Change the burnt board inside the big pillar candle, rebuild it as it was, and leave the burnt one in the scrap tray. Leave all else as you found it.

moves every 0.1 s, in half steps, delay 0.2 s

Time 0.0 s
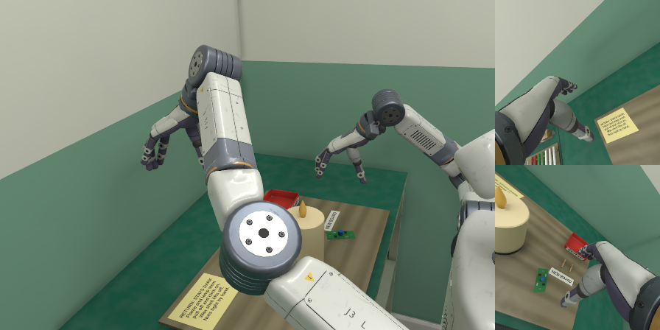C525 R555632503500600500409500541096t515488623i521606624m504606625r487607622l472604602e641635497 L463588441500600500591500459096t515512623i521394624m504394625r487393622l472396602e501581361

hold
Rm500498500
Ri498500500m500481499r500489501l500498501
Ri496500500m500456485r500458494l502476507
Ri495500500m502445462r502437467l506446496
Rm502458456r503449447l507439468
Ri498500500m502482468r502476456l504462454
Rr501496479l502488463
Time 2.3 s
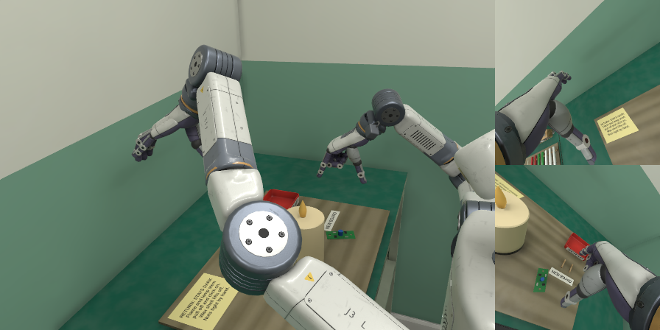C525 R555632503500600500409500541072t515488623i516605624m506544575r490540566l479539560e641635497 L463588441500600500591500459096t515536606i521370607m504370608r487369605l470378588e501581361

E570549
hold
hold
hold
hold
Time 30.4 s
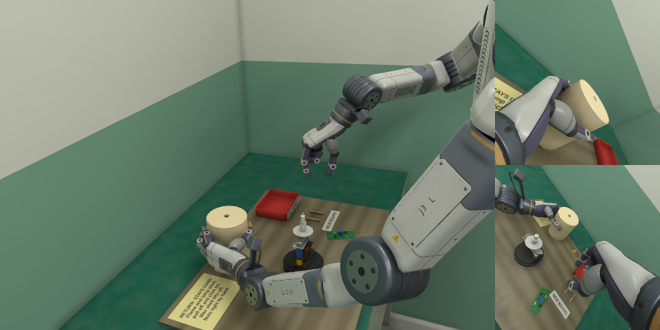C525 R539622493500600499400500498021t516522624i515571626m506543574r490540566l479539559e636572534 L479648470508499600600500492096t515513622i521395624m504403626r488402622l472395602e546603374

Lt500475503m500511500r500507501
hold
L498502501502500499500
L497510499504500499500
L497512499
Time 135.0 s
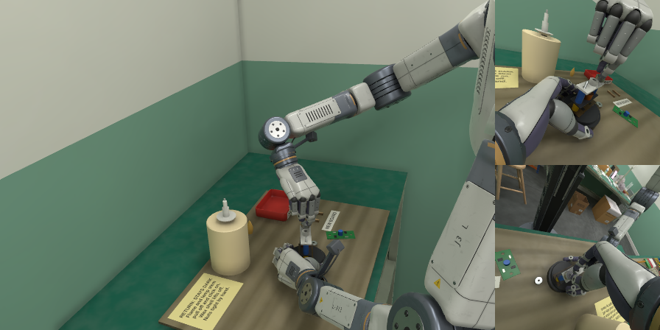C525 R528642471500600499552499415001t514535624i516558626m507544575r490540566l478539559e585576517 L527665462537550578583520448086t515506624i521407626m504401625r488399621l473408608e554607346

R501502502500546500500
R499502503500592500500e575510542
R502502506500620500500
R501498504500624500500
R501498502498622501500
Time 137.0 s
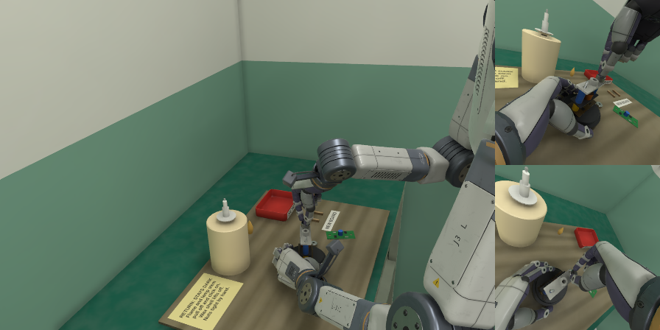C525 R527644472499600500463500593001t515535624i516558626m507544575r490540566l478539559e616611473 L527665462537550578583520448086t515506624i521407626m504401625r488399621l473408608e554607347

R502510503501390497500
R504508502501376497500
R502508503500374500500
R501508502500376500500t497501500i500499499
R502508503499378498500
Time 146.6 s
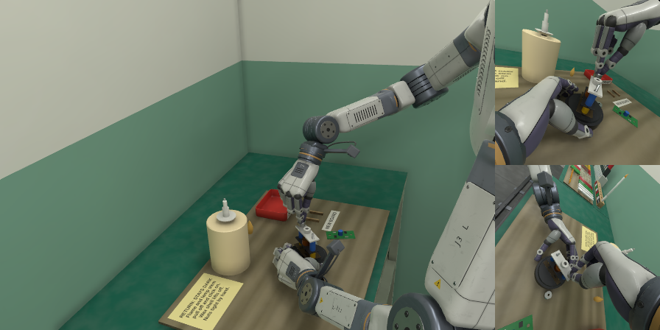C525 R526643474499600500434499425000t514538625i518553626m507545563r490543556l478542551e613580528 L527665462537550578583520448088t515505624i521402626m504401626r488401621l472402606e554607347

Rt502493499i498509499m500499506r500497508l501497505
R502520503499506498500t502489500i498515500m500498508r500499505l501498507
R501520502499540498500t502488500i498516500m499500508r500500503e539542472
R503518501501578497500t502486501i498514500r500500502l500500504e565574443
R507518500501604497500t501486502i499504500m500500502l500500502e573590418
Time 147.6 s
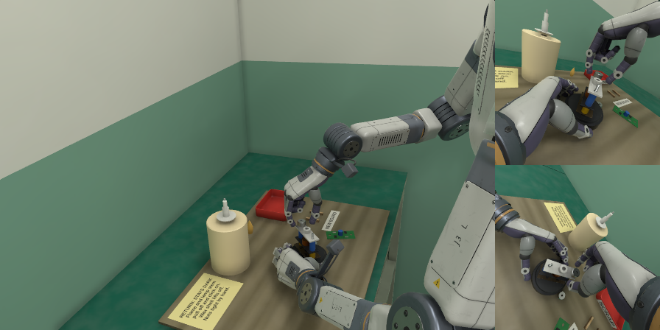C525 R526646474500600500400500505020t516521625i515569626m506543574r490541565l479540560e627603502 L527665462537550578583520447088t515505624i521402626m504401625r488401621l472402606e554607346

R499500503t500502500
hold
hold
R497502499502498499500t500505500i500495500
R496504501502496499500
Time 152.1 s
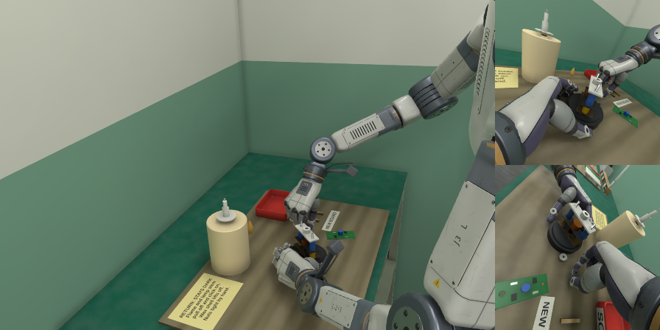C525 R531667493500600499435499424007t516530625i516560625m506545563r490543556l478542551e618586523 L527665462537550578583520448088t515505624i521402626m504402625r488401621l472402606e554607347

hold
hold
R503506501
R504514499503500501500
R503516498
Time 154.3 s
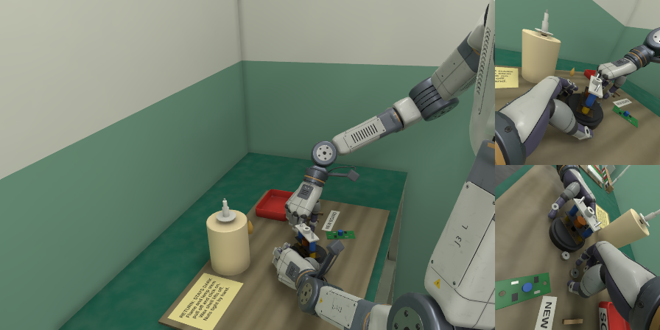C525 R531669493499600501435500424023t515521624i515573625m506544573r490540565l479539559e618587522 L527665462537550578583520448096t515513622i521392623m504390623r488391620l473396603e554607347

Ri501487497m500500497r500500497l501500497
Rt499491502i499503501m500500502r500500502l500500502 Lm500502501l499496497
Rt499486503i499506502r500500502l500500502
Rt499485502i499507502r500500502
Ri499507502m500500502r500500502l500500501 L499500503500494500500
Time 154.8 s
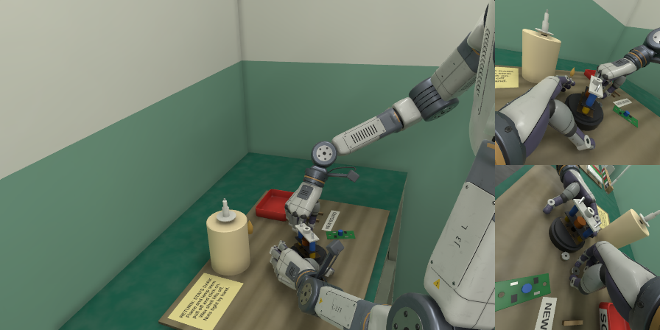C525 R531669493499600501435500424012t515528623i516567624m507543572r490540564l479539558e618587522 L527665462537550578583520448096t515521617i521385619m504384620r488384617l472389598e554607347

Rt500492501i499507501 L503502508500484500500
Ri499508501r500500501 L509500513500474500500
Ri498509501 L514500517500468500500
Rt500499500 L513500520500464500500
L513502523500462500500
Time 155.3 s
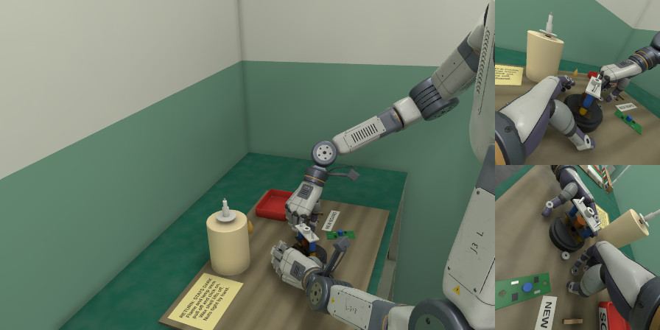C525 R531669493499600501435500424023t515519625i515570625m507543574r490540566l478539559e618587522 L528665464525550583589520460096t515521617i521385619m504385620r488384616l472388597e567611349

Rt500499500i499507501 L511502521500464500500
Rt500501500 L510502515499466498500
Ri499507501 L505504508499476498500
Rt500502500i499507501 L503502505
hold
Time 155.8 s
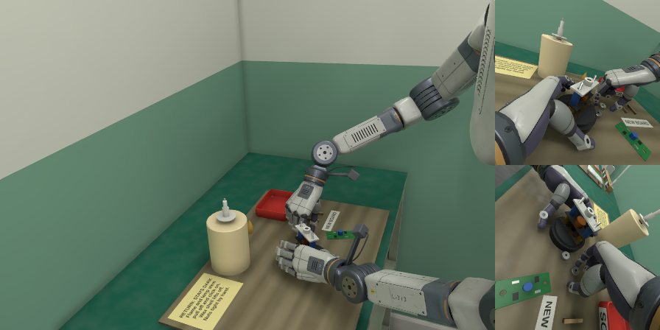C525 R531669493499600501435500424023t515519625i515571626m507543574r490540566l478539559e618587522 L530665469502550587597519487096t515521617i521385619m504385620r488384616l472388597e595611365

Rt500502500
Rt500502500
Rt500502500
Rt500502500
Ri499507500
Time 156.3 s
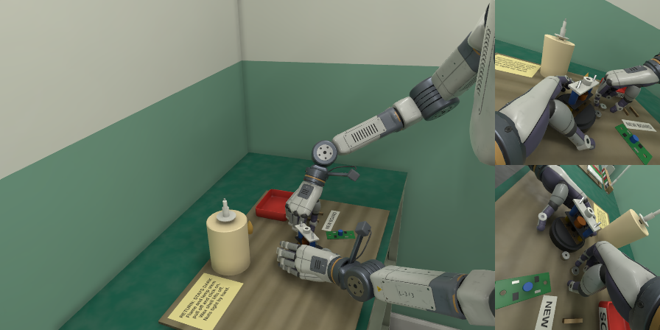C525 R531669493499600501435500424021t515521625i515571626m507543574r490540566l478539559e618587522 L530665469501550587597520488096t515521617i521385619m504385620r488384616l472388597e596611366

hold
Rt500502499
hold
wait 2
Rt500499501i499504501 L497502502
hold
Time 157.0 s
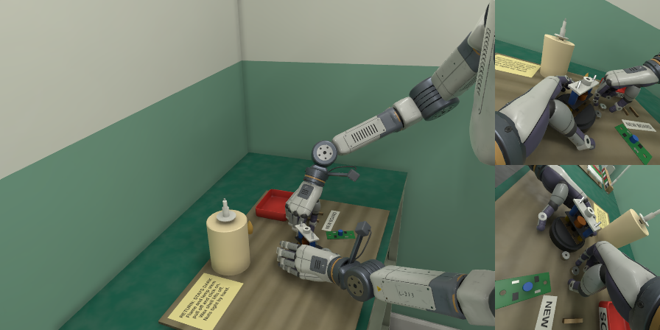C525 R531669493499600501435500424019t515524624i515573625m507543574r490540566l478539559e618587522 L530665469501550587597520488096t515521617i521385619m504385620r488384616l472388597e596611366

hold
Rt500499500i500504501
Rt500498500
hold
Rt500499500i500503501 Lt500495503i500506503m500506503r500506504l500509506
Lt500489506i500511506m500512505r500512505l500510507
Li500511506m500512505r500513504
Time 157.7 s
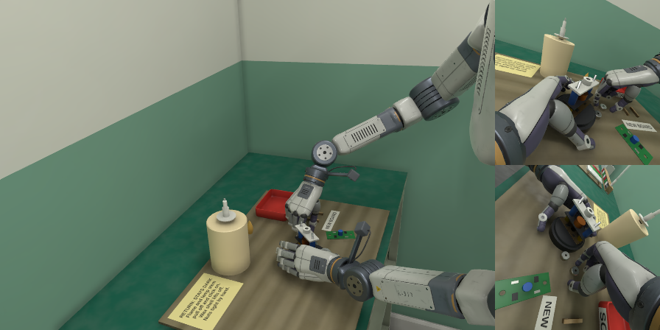C525 R531669493498600501435500424021t515522625i515572626m507543574r490540566l478539559e618587522 L529666469501550587597520488096t515521618i521386619m504386621r488385617l472390599e596611366

Ri499503500 Lt500490504i500510504m500511502r500512502l500504502
Lt500498501i500502501m500498500r500504501l500501501
Lt500491502i500503501m500500501r500503500l500502501
Lt501482504i500507502m500502501r500503501
Lt501470504i499514503m500508501r500504501
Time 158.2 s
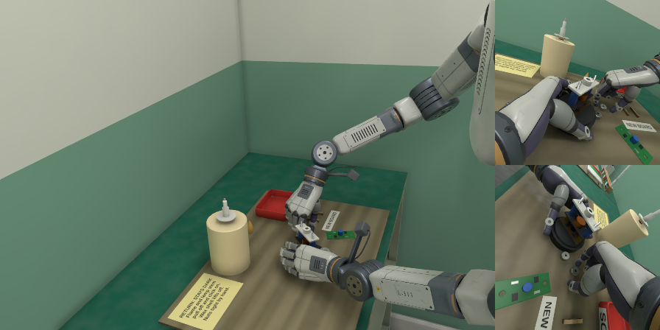C525 R531669493498600501435500424021t515522625i515572626m507543574r490540566l478539559e618587522 L529666469501550587597520488096t515509624i521397625m504395625r488399622l472400605e596611366

Ri500503500 Lt501472503i499512503r500505501
Rt501501500 L496500501t500472502i500510501m500509500r501505501l499500500
Ri500502500 Lt500475501m500511500r501508502
Lt499477501m500512500r501509502
Ll500499500
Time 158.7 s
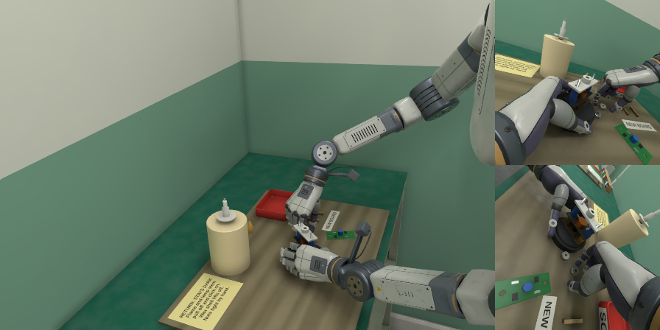C525 R531669493499600501435500424021t515522624i515572625m507543574r490540566l478539559e618587522 L529666469501550587597520488081t516500626i521410628m504397625r487395621l472403606e596611366

Lr501508502
Lm500510501
Ri500501501
Lr502507501
Li499504501l500499500
Ri500501500 Le491502494
L494500499500508500500t499476501
Ri500501500 L493500497500520500500r501508502l500502501
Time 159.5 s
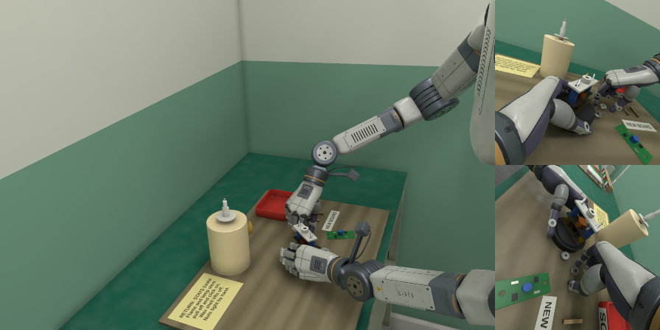C525 R531669493498600501435500424020t515523624i515572626m507543574r490540566l478539559e618587522 L529666469501550587597520488082t516500626i521410628m505397625r487395621l472402605e596611366

Rt500499500 L492498496500530500500m499511500
L491500494500536500500
Rt499499500 L492500491499538498500r502508502
L492500491499538498500l501500500
L492500491499538498500t498477501m500512501
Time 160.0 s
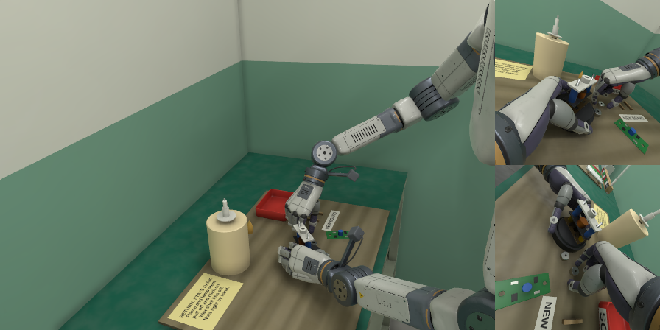C525 R531669493499600501435500424020t515522624i515571625m507543574r490540566l478539559e618587522 L528665468518550585593521469081t516500626i520410628m504397625r486395621l472403606e572612353

L492502491500538500500l501501500
L492502491499540498500
L492502491499538498500
L491502489499538498500l500493496
L492502491499538498500
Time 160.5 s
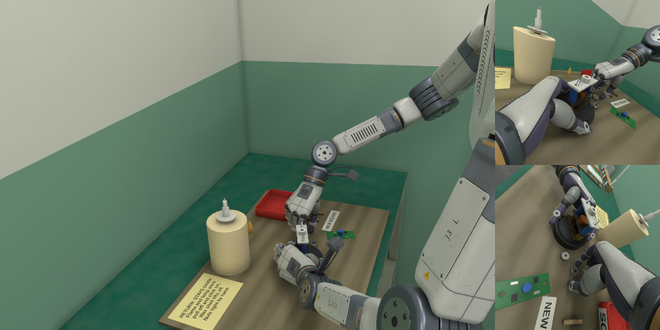C525 R531669493499600501435500424020t515522624i515571625m507543574r490540566l478539559e618587522 L528665465544550575578520441081t515500626i520410628m504397625r486394621l472403606e544603350

L492502491498536501500t498478501l500493497
L495502492498528501500
L497500492497518499500
L498500494l500502501
Lm500513501l500502501
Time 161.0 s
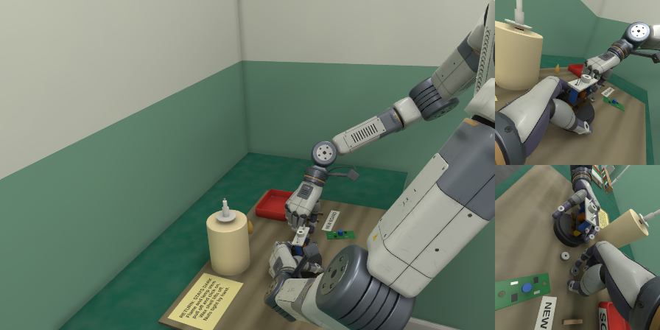C525 R531669493499600501435500424020t515522624i515571625m507543574r490540566l478539559e618587522 L527666463562550561559521422081t516499626i520409628m504397625r487394621l472396602e532596357

L499502498l500502501
Rt499500500 L499502498500500500500l500503501
Ll499503501
hold
Rt498499500i499500500 Lr502508502l499500500
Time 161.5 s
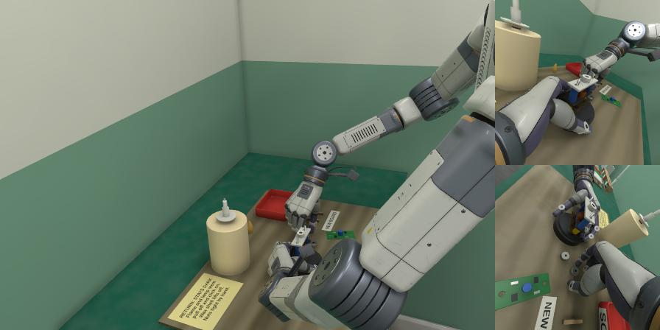C525 R531669493499600501435500424020t515522624i515571625m507543574r490540566l478539559e618587522 L527665462564550559558520421081t515499626i520410628m504397625r487394621l473402606e531596357

Li500505500
hold
Ll500499500
R501498502t499498500i500502501 L498500501t499489501i500502500m499507500r501504501
R501480502t499497500e503486515 L497500499t501500500i500500501m500501500r500501500l500501500
R500460500500508500500t501498500i501502500 Lt500502500i500498500m500498500r500498499l500499500
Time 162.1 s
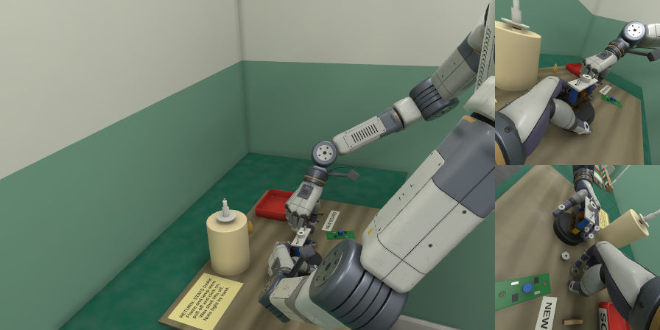C525 R531669493499600501435500424021t514522624i514572625m507543574r490540566l478539559e618587522 L527665462563550559558520421081t515500626i520410628m504397625r487394622l473402606e531596357

R499446498500524500500t501500500 Lt500503499i500496499m500496499r500495498
R500444493500536500500i500500499 L499498498t499510496i500486495m500489495r500489494l499489494
R498446489500542500500 Lt499521489i500478491m500483490r501489493l500485490
R495450482498542501500i500499500 L496498498500492500500t496520490i500480491m500489494l500488492
R494454476498542501500 L492498491500478500500t499512494i500487494
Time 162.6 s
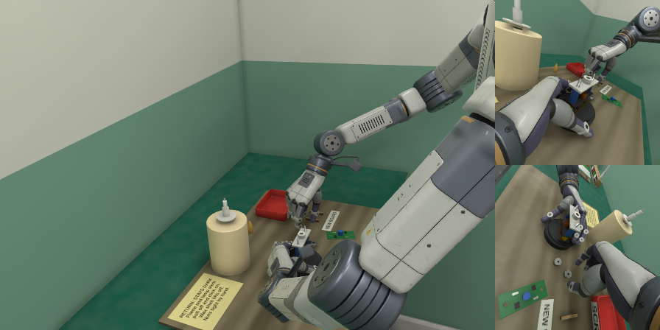C525 R531657492499600502421501438023t515521624i515573625m507543574r490540566l478539559e623582527 L526665461563550559558520421096t516512622i520397624m505386621r487384616l472393600e531595356

R494456468498542501500 L486496478500468500500i500494497r500499500l499495496
R494460461499542498500 L479494468500462500500i500497499
R490466456499542498500 L474492464500462500500
R486474454500542500500 L473492463500462500500
R485480452500542500500 L476490463500470500500
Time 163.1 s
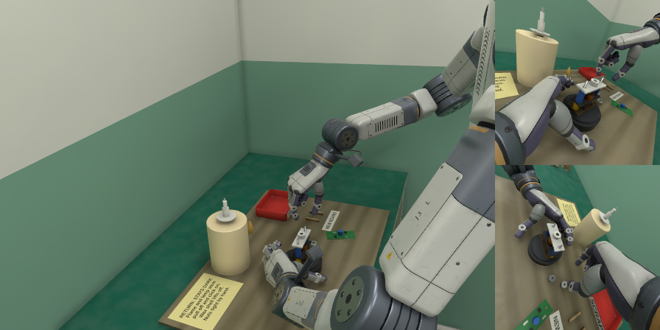C525 R529647484500600501405500469022t515521624i515573625m507543574r490540566l478539559e627587523 L522664457547550573576520438096t515524616i521383617m505381618r488381614l472385594e539600344

R487484451500542500500 L483490470
R489488450500542500500 L489492483i500499499
R488492448500542500500 L496498493
R486494449500540500500
R487496451500540500500
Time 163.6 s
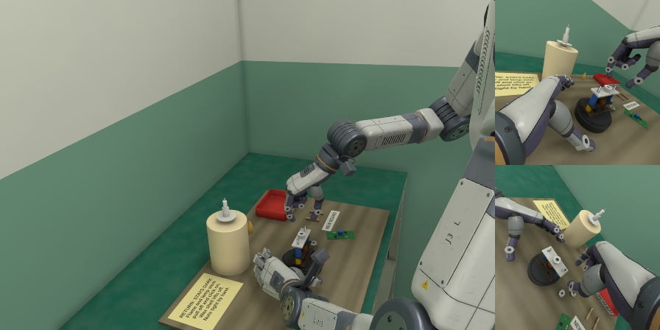C525 R526643472500600501400500505022t515521624i515573625m507543574r490540566l478539559e625600507 L517662451537550578583520448096t515524616i521382617m505381618r488381614l472385594e546601337

R491500461500540500500 L500500500
R495500470500542500500
R496500483500534500500
L500500500500498500500
R499502498
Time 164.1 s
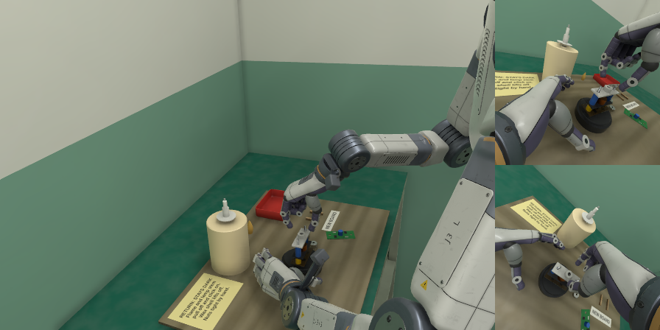C525 R524642463500600500407500538022t515521624i515573625m507543574r490540566l478539559e621608490 L517662451537550578583520448096t515524616i521382616m505381618r488381614l472385594e545601337

hold
hold
hold
hold
hold
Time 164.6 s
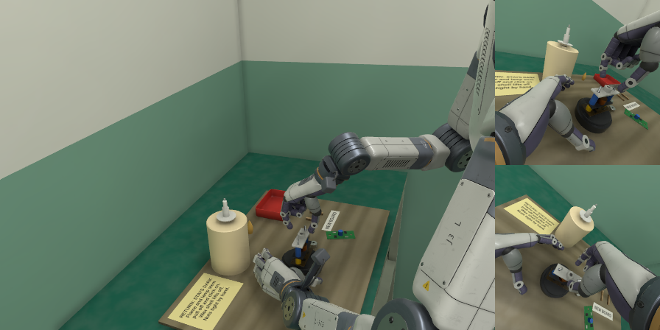C525 R524643463500600500408500539022t515521624i515573625m507543574r490540566l478539559e621608489 L517662451536550579584520449096t515524616i521382616m505381618r488381614l472385594e546601337

R501510502t500505500i500495500
R501520502
R503524501i500495500
R502518499t500504500i500495500
R502510499t500504500i500495500
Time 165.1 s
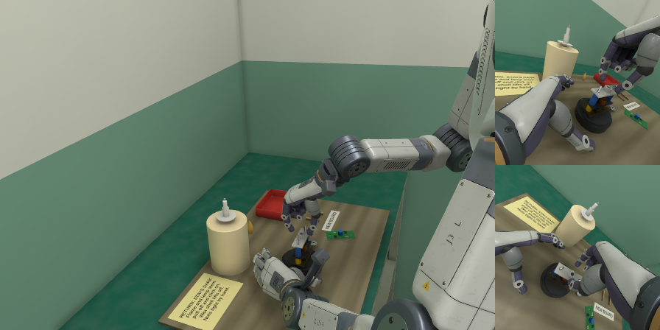C525 R524645463500600500408500539016t515525624i515568625m507543574r490540566l478539559e622608489 L517662451536550579584520449096t515524616i521382616m505381618r488381614l472385594e546601337

R500504500t500504500i500495500
Rt500504500i500495500
Rt500504500i500495500
Rt500504500i500494500
Rt500502499i500497499
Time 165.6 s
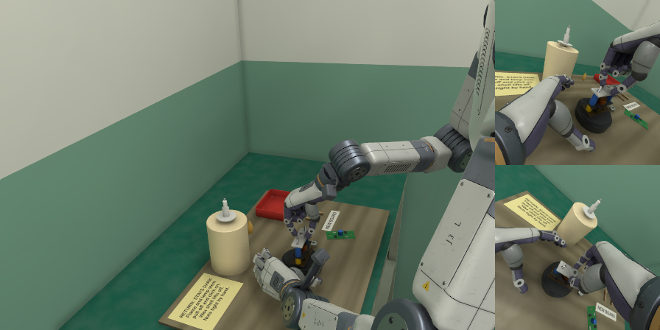C525 R524647463500600500408500539007t515530624i515561626m507543574r490540566l478539559e622608489 L517662451536550579584520449096t515524616i521382616m505381618r488381614l472385594e546601337

Rt501506498i501493497m500500499r500500499l501500499
Rt501512497i502489496m500500497r500500497l501500497
Rt501513496i502488496
R500496500t501513496m500500497r500500497
R500486500t502513496i502488496m500500497r500500497l500500498
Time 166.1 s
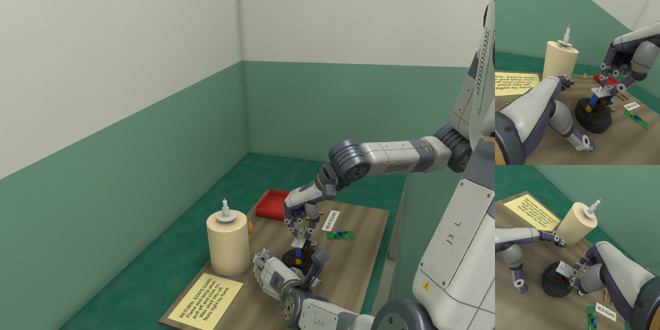C525 R524647463500600500408500539005t515531624i516559625m507543572r490540564l479539557e622608489 L517662451536550579584520449096t515524616i521382616m505381618r488381614l472385594e546601337

R500474500t501508498i501492498m500500497l501500498
R499460498t501505499i501495499m500500497r500500497l500501498
R493466522m500500497l500501498
R483484561i501494498m500500497r500501498
R476510595m500501498e499478553
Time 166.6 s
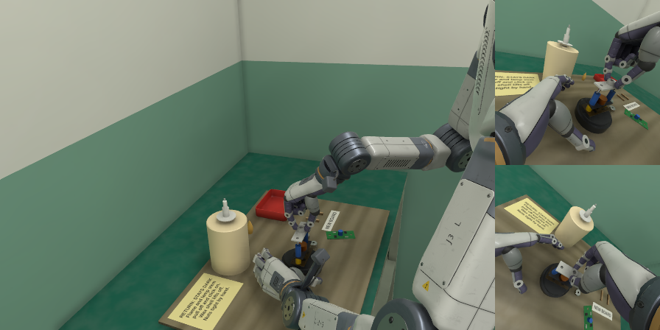C525 R524640464500600500408500539005t515531624i516560626m507544568r490540560l479540554e621608490 L517662451536550579584520449096t515524616i521382616m505381618r488381614l472385594e546601337

R472528607e500476555
R475548597501502502500e501480542
R477568582
R485582560t501507498i501493498r499501499
R491586537t501509498i501492498m500500499l500501499
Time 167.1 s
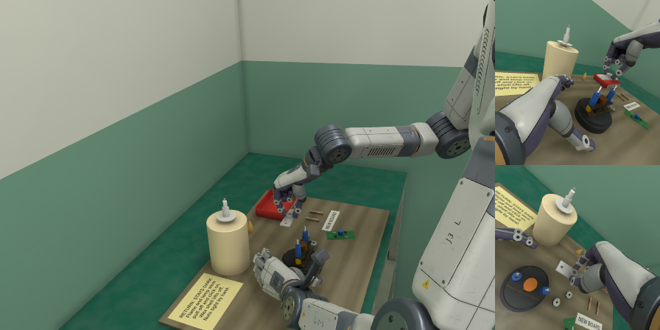C525 R518649487500600501408500540006t515531624i516560625m507545566r490541559l479541553e621603500 L517662451536550579584520449096t515524616i521382616m505381618r488381614l472385594e546601337

R496578519t501510497i501491497m500500498r500501498l500501498
R497558507t501511497i502489497r500501498
R498532501t501512497i502488496m500500498
R500514500t501507498i501492497r500501499
Rt501505499i501495498r500501500
